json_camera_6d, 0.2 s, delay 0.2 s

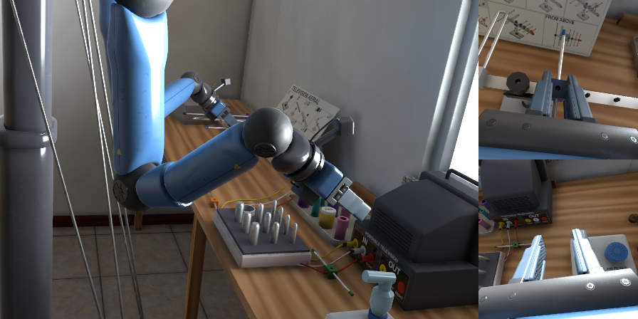R 194 78 884, 68 53 51, 38 34 -86, 40. L -10 -118 1787, 67 59 45, 30 33 -89, 21. Base. Camera 610, 12 -94 -31
{"right": {"position": [0.194, 0.078, 0.884], "rotation": [0.627, -0.779, -0.027, 0.380, 0.335, -0.862], "gripper": 0.040}, "left": {"position": [-0.010, -0.118, 1.787], "rotation": [0.680, -0.731, -0.047, 0.298, 0.334, -0.894], "gripper": 0.021}, "base": [0.000, 0.000, 0.000]}

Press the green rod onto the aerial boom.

{"right": {"position": [0.194, 0.079, 0.884], "rotation": [0.627, -0.779, -0.028, 0.379, 0.336, -0.862], "gripper": 0.040}, "left": {"position": [-0.010, -0.120, 1.786], "rotation": [0.682, -0.730, -0.050, 0.297, 0.339, -0.893], "gripper": 0.034}, "base": [0.000, 0.000, 0.000]}
